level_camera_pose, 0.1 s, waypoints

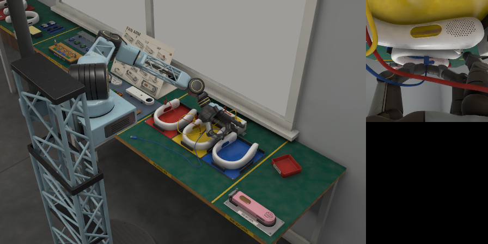R 208 1415 1674, 52 68 -52, 74 -4 68, 0, tips 0 -14 157, 30 94 176, 0 8 158, -30 101 174. Base. Camera 1489, 0 62 78, 100 0 0
R552854669552568448574496568000t500500500i500500500m500500500r500500500 B500500500

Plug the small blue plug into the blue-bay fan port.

R552855669552568448573496568000t500497499i500518490m500503499r500513491
